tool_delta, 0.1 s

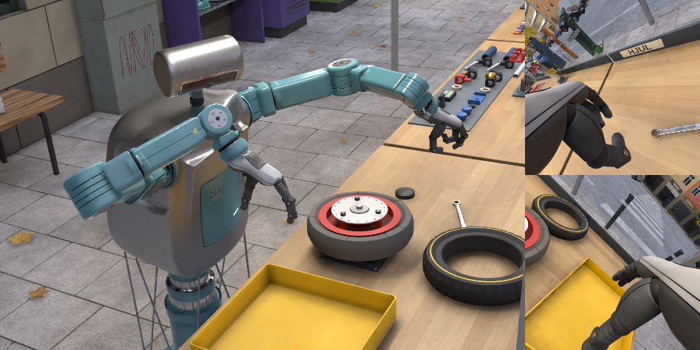R -47 754 1371, 0 100 0, 87 0 -49, 96, tips 15 -12 123, 21 106 124, 4 106 125. L 439 858 1820, 0 100 0, -93 0 -36, 17, tips 17 -24 106, 17 -70 108, 6 -43 74. Base. Camera 1020, -3 44 90, 100 8 0

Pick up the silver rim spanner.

R500500500500500500500t500500500i500500500 L510487557500501528499t499501500i500500500 B500500500
